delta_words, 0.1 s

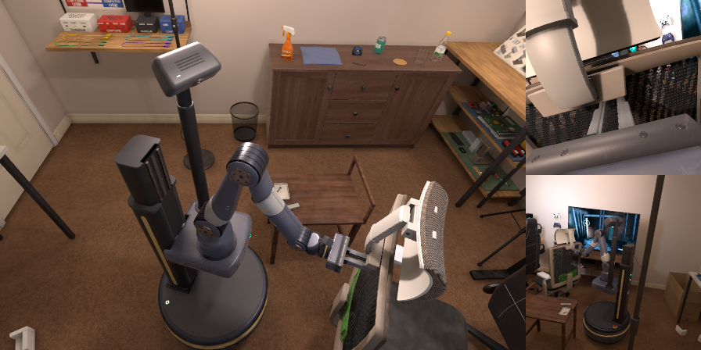R 356 828 394, 91 -5 -40, -40 0 -92, 15. Base. Camera 1783, 3 74 67, 100 -4 0

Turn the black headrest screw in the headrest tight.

R right 16 up 2 near 3 tipaway 0 B500500500
